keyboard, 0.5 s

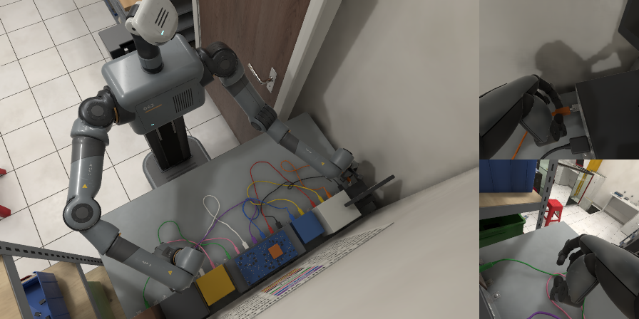R -188 1216 51, -8 97 -24, -83 6 55, 10, tips 17 28 107, 26 65 109, 6 44 75, -13 40 66. L 573 1303 422, 5 92 -38, -69 -24 -68, 0, tips 17 -34 107, 25 -56 109, 6 -45 63, -14 -43 56. Base. Camera 1342, 7 93 36, 100 -7 0

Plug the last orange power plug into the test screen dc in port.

L> d7 s12 x1
